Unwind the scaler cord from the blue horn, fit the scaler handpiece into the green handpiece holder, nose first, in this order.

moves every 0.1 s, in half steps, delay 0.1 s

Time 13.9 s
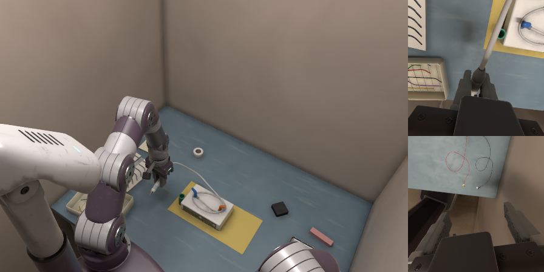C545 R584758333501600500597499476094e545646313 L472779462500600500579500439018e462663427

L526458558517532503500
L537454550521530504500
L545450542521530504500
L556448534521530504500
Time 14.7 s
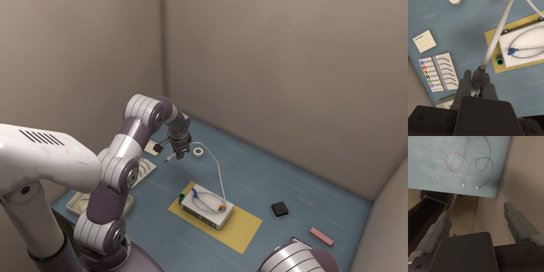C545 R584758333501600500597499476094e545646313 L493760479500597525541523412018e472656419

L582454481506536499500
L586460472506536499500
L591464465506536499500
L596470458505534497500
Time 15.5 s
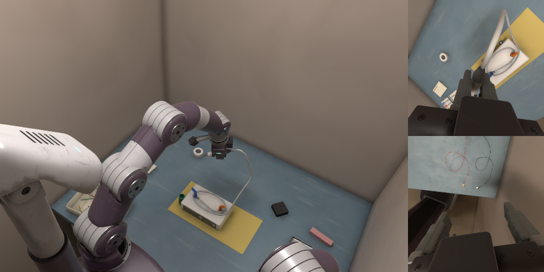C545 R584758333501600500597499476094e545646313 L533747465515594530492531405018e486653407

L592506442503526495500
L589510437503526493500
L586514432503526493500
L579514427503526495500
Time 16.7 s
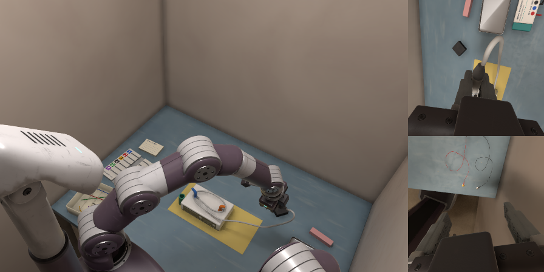C545 R584758333501600500597499476094e545646313 L574753412529593521444535425016e504657383

L498502429495512503500
L498500458495508503500
hold
hold
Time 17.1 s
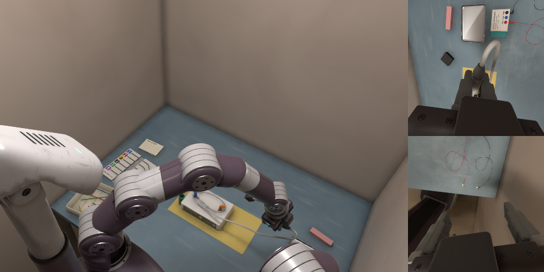C545 R584758333501600500597499476094e545646313 L575754400528595516437531429016e505657379

hold
hold
hold
hold
L475478499504502499500
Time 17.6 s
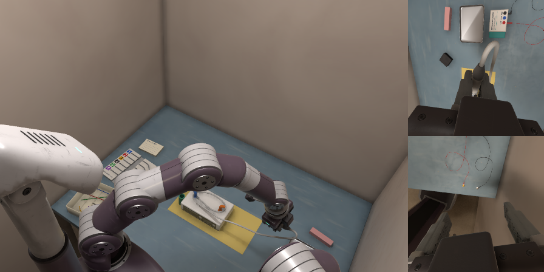C545 R584758333501600500597499476094e545646313 L575754400528595516437531428016e505657379

L453456499508506498500
L436440499512508500500
L427432501513508503500
L419430502513510505500
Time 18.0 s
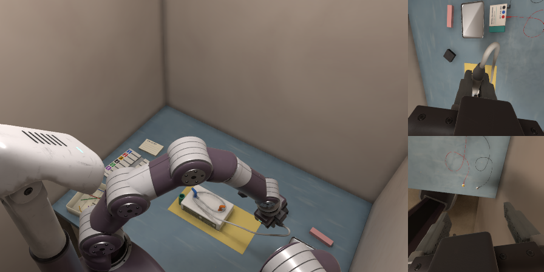C545 R584758333501600500597499476094e545646313 L565744400530593521434536434016e493645376

L416430507511510506500
L415430513511510506500
L414432518509510506500
L411434524508508509500
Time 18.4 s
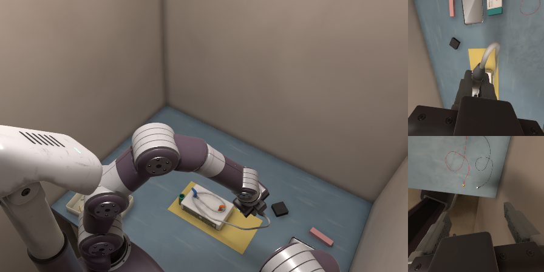C545 R584758333501600500597499476094e545646313 L547729402530592527428540443016e474633373

L410438530506508511500
L410442539507508513500
L411446543507508515500
L410450547508508517500
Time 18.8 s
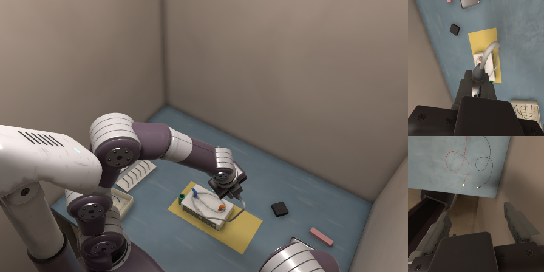C545 R584758333501600500597499476094e545646314 L529717409525592530422538450016e457628370

L408454551506508519500
L409458553508506517500
Re500502500 L407462556508506517500e466488484
L408464558508506517500
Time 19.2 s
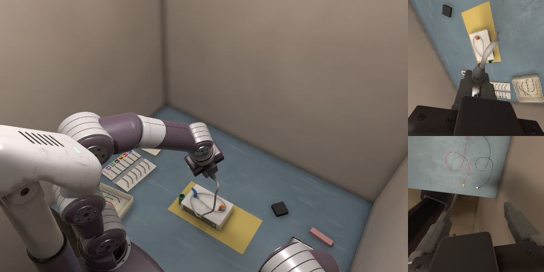C545 R584758333501600500597499476094e545646313 L510707420517593533415531457016e447625366

L408468559508506517500
L406474560508506519500
L406478562508506519500
L406482562508506519500
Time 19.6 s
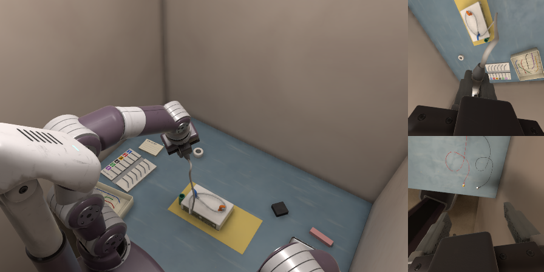C545 R584758333501600500597499476094e545646313 L491701433508593536410523463016e444625363

L407486564508506519500
L405490564510506518500
L405496566510506518500
L408500568512506518500
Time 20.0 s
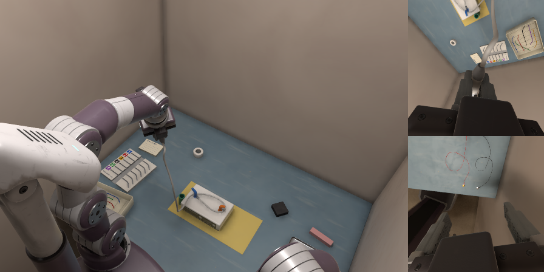C545 R584758333501600500597499476094e545646313 L471699448499591542406514469016e445625365

L410504567514506520500
L412512569516506519500
L415518572514506518500
L421524575511506516500
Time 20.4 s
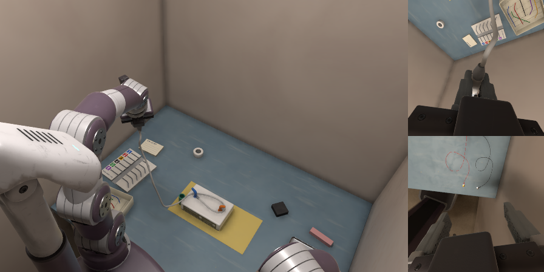C545 R584758333501600500597499476094e545646313 L453701463491586550403504474016e446625373

L428532576507506515500
L434540577503506516500
L440544577501508514500
L449546582498508513500
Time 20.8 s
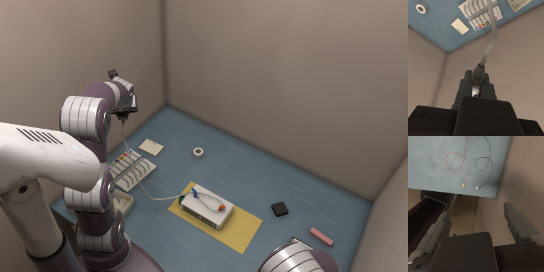C545 R584758333501600500597499476094e545646313 L439709480484583553402495479016e445629391

L458544584498506513500
L472540591498506511500
L487532597500508508500
L507518596506508507500
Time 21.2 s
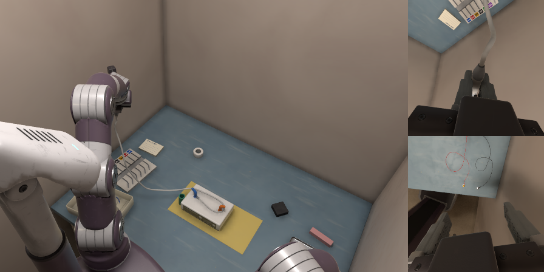C545 R584758334501600500597499476094e545646313 L432719500481584551402487485016e444640411

L525504593513508503500
L532494579516508501500
L531490563516508499500
L517490535512504500500
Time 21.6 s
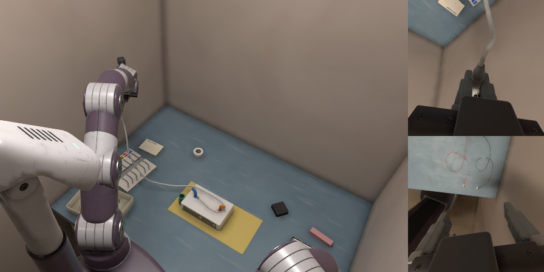C545 R584758334501600500597499476094e545646313 L437720519482579558402486489016e446648422

L506494509
hold
L499498496
hold
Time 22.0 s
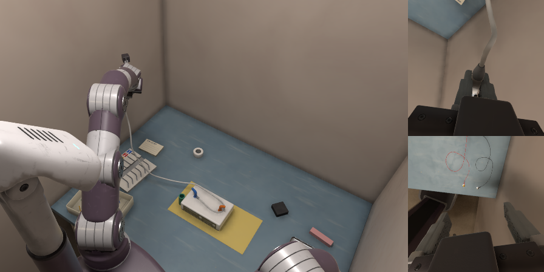C545 R584758333501600500597499476094e545646313 L438720522483577562401486490016e446649422

hold
hold
L501496496
hold
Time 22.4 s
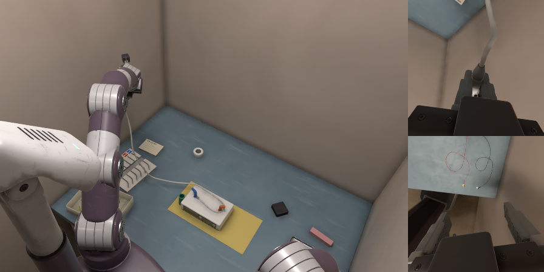C545 R584758334501600500597499476094e545646313 L438720522483577562401486490016e446649422

hold
hold
L514470497504502499500
L531442500510504498500
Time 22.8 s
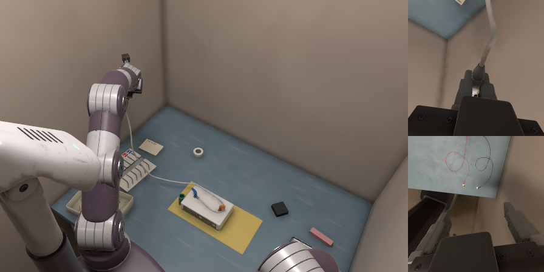C545 R584758334501600500597499476094e545646313 L439719522483577562401486490016e447648421

L542422498514506497500
L548414496514506497500
L554406493513508495500
L557404490515508493500
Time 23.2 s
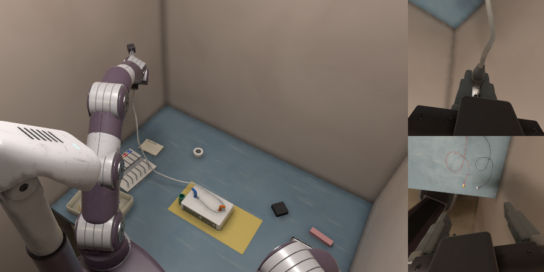C545 R584758333501600500597499476094e545646313 L449702522487571569401489493016e450642414

L560406484515508493500
L563410477514510491500
L565414468514510491500
L567418460514510491500
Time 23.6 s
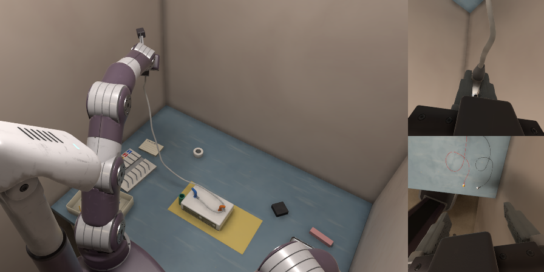C545 R584758334501600500597499476094e545646313 L462683518496563578400496499016e452635405

L570424453512512489500
L571430447512514487500
L572436441509512486500
L573442436507512484500
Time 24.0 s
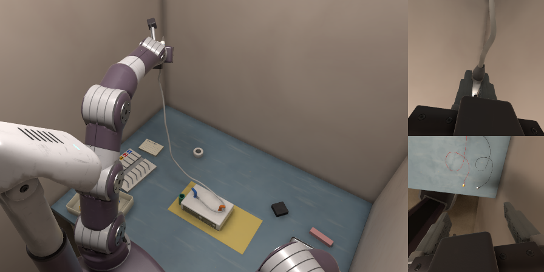C545 R584758333501600500597499476094e545646313 L477667508508555583400504507016e453629392

L572448432503512485500
L571454426501510484500
L572462422496510482500
L571470418492512481500
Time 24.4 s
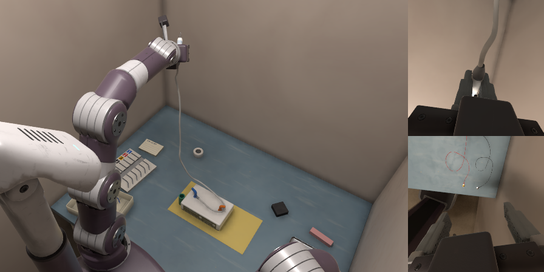C545 R584758333501600500597499476094e545646313 L493657493520551584402515514016e452626381

L572476414491514477500
L572482412489516478500
L569488408487516476500
L567494407487516476500
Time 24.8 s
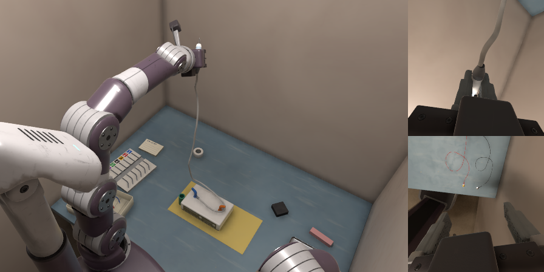C545 R584758333501600500597499476094e545646313 L508652475536552578408531522016e449624371

L564504405485516478500
L562512404484514483500
L556524405485510489500
L550536404485508495500
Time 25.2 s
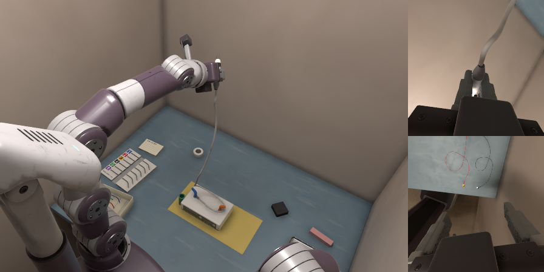C545 R584758333501600500597499476094e545646314 L522653455551552568416546527016e445624365

L542548408481504498500
L533560412476500501500
L524572418468498504500
L515580423464496503500
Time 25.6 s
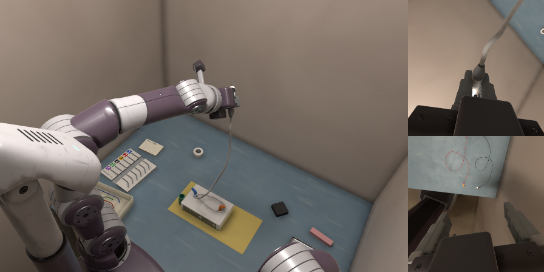C545 R584758333501600500597499476094e545646314 L531664436552561560416551521016e443624364

L506588429462494504500
L495594436464492505500e511494506
L484598442466490505500
L476602450468490504500
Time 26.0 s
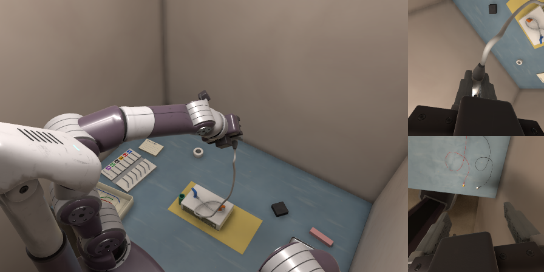C545 R584758333501600500597499476094e546645314 L532683421547576544414551503016e445624365

L467602460471490506500
L461602467471488508500
L456602474473488508500
L455600481477488507500
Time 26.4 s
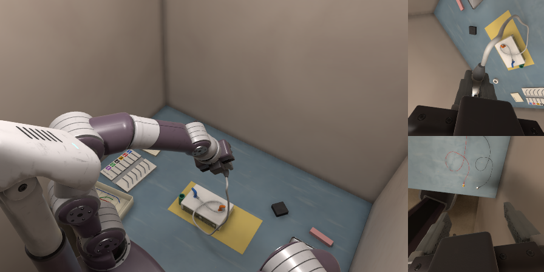C545 R584758333501600500597499476094e546646314 L525706413540586530413546485016e448625367

L453598489480486504500
L450594496484486503500
L450594504491484504500
L451594512496482503500
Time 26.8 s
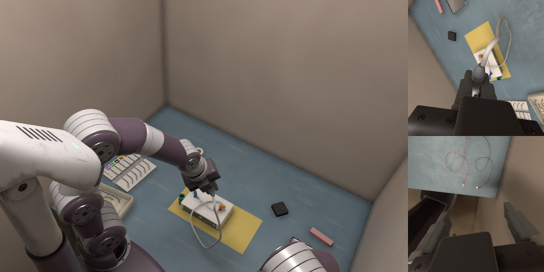C545 R584758333501600500597499476094e546646314 L515728412535591522414540470016e455627372

L453594518502482500500
L450590526504482499500
L446586537504482499500
L444584544501482496500
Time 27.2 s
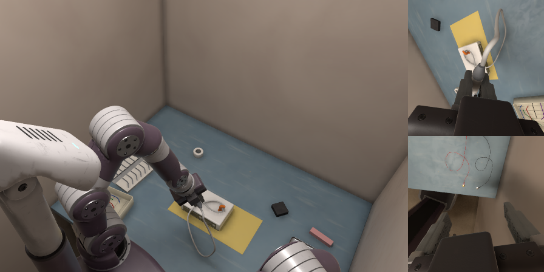C545 R584758333501600500597499476094e546645314 L505748417531591527418540458016e466635384

L442580548494484491500
L444574548485488487500
L448566547478490484500
L453560548474492481500
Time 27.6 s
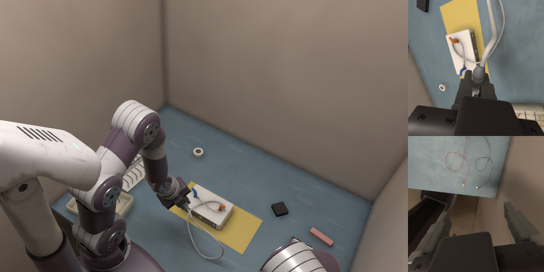C545 R584758333501600500597499476094e546645314 L494766427535591522426541447016e466647407

L459554551470492482500
L464550552470490484500
L472544553469488486500
L482536551469488488500
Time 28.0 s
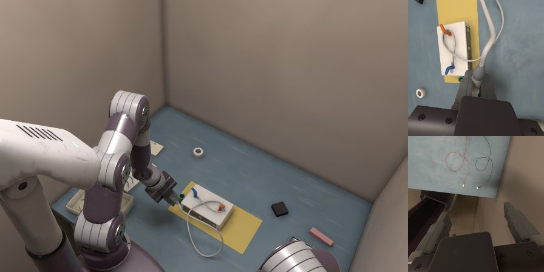C545 R584758334501600500597499476094e546645314 L486778438546589504436537433016e456660429

L489532547469490490500
L493528544467490490500
L497524544466490493500
L500520541466490495500
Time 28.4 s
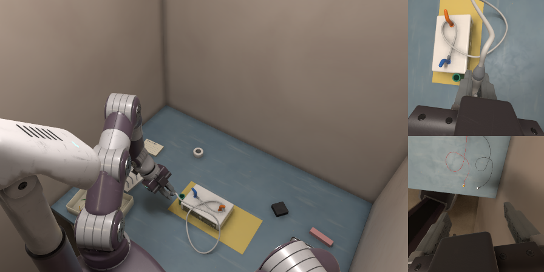C545 R584758334501600500597499476094e545645314 L484785449554583486444523421016e450672438

L501518536471492496500
L502514530473492495500
L503510524477494497500
L502506518483496497500
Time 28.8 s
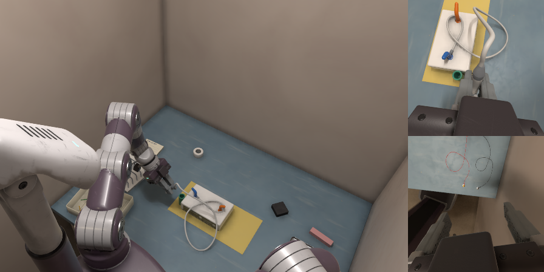C545 R584758334501600500597499476094e545645314 L485789457557576470448505414016e449685443

L502502508492496500500
L500500500498498500500
hold
hold
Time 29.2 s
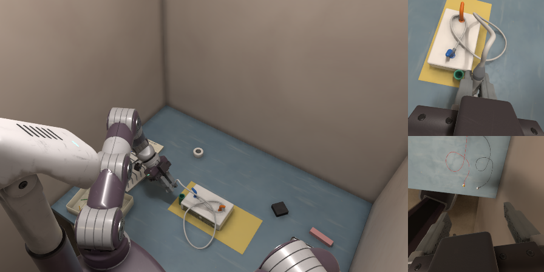C545 R584758333501600500597499476094e545645314 L485790459558574466450500413016e448688443

hold
hold
Re493508497 L508494500494500493500
L515492503491500484500
L519490504487500478500
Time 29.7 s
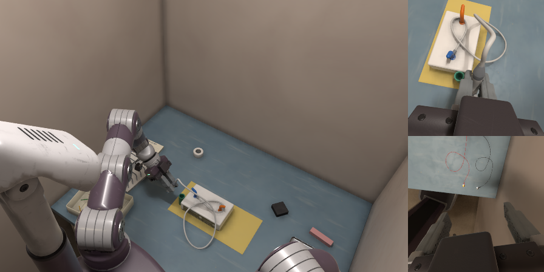C545 R584758333501600500597499476094e544646313 L487790459562570464450499414016e448691444

L522490508487498474500
L529494511484498473500
L531496510484498471500
L529504511487498474500
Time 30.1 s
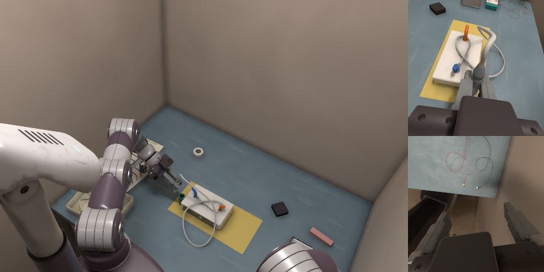C545 R584758334501600500597499476094e545646313 L492788462574552457450499413016e447704445

L524516509490498480500
L515524503493500487500
L506530499
L502532498
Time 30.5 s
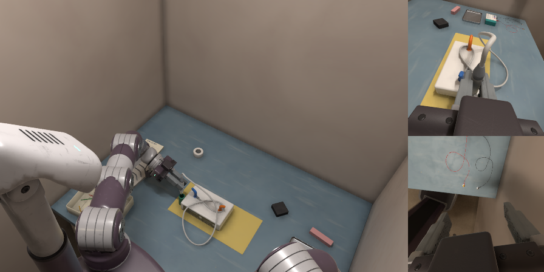C545 R584758334501600500597499476094e544646313 L496793464578542454450499414016e447719444

L499532496502498500500
L499530496
L500528498
L500524498
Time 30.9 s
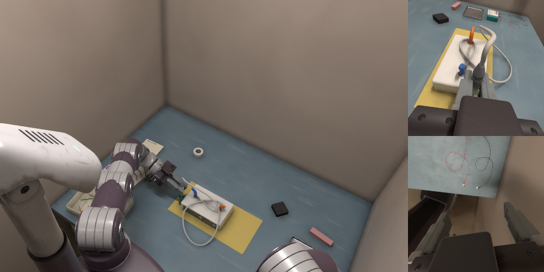C545 R584758334501600500597499476094e545646313 L496800464579542455450500413016e447727442

L502518498
L500514498
L500510498
L499508496
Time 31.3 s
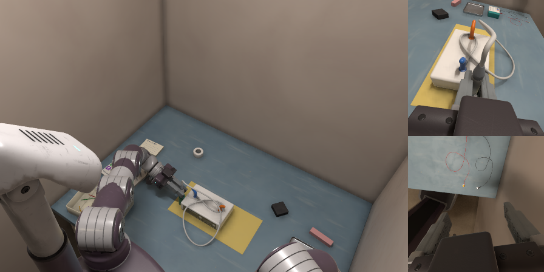C545 R584758334501600500597499476094e545646313 L496804464579542455450500413016e447733440

L500506498
L500504498
hold
hold
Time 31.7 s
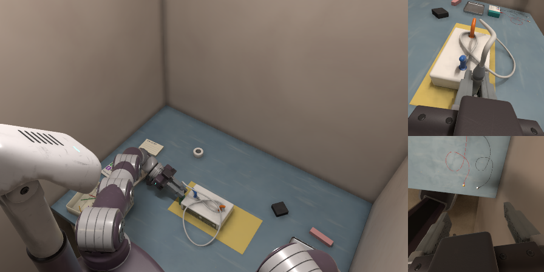C545 R584758333501600500597499476094e545646313 L496805464579542455450500413016e447735439

hold
L500502498500500502522
hold
hold
hold
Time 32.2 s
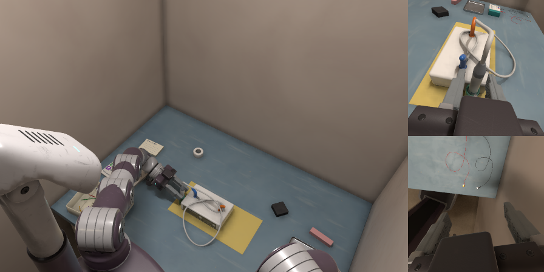C545 R584758334501600500597499476094e545646313 L496806464579542455450500413038e447735439

L492492502
L479486508
L468480515
L461474520
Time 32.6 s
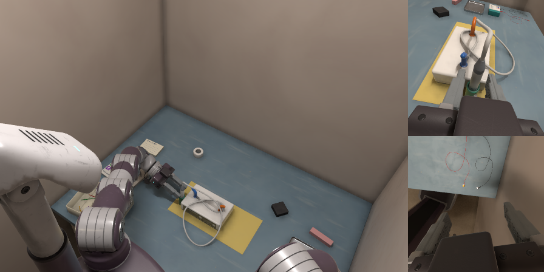C545 R584758333501600500597499476094e544646313 L492803466579542455450500413038e445735439

L457464519500500500505
L454454513
L456448507500500500513
L464448501
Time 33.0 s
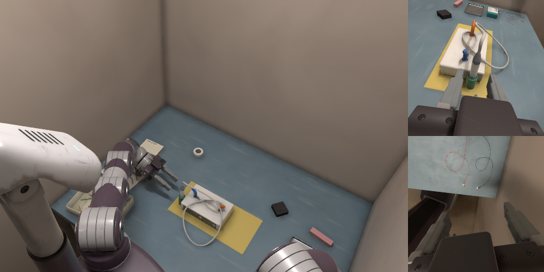C545 R584758334501600500597499476094e545646313 L482795470579542455451500413053e439729441

L471454498500502500508
L477462497
L485472497
hold
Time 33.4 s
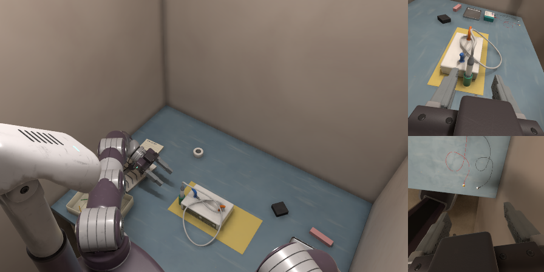C545 R584758334501600500597499476094e545646313 L477787470578543455450500413061e436719443

L499494496
hold
hold
hold
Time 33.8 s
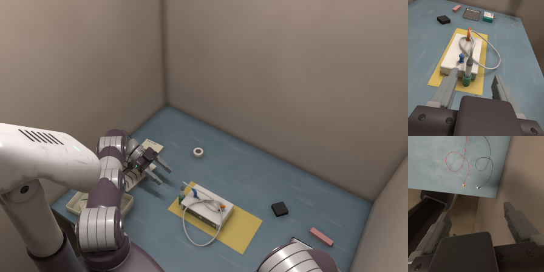C545 R584758334501600500597499476094e545646313 L477786470578542455450500413061e436719443

hold
hold
hold
hold
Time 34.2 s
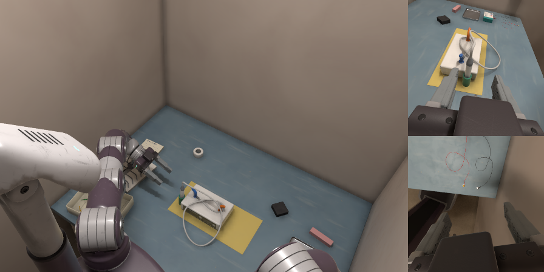C545 R584758334501600500597499476094e545646313 L477786470578542455450500413061e436719443

hold
hold
hold
hold
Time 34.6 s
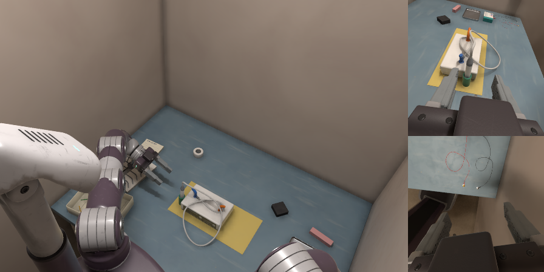C545 R584758334501600500597499476094e545646313 L477786470578542455450500413061e436719443

done
